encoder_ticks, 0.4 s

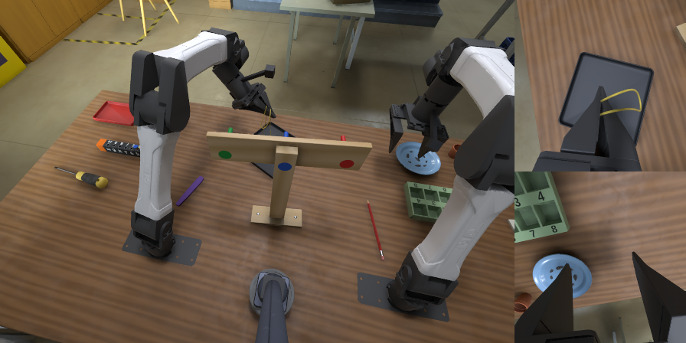R joints -1 27 70 84 87 -1, 399 -297 127, -2 5 -100, 0 100 5, 75. L joints 11 35 68 76 49 74, 440 77 154, -10 -65 -75, -89 39 -22, 0. Camera -90 14 634, 56 11 -82, 20 -98 0
2040,2352,2849,3008,3040,2039,75,2177,2442,2817,2909,2603,2886,0

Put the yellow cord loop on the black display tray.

2040,2352,2849,3008,3040,2039,75,2185,2468,2806,2910,2624,2882,0
